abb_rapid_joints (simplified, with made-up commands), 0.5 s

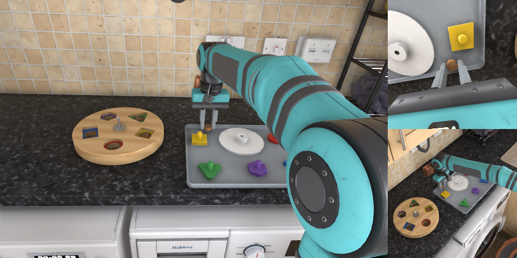R joints -7 10 90 0 80 7, 755 87 32, 0 0 -100, 0 100 0, 25. Camera 49 201 476, 83 -8 -55, -7 -100 5
MoveAbsJ [-7.3,10.0,90.2,-0.2,79.6,7.3], v10, fine, tool0;
g_MoveTo 25.4;

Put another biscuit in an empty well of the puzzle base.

MoveAbsJ [-14.7,13.3,82.1,-0.2,84.6,14.7], v200, fine, tool0;
g_MoveTo 24.7;
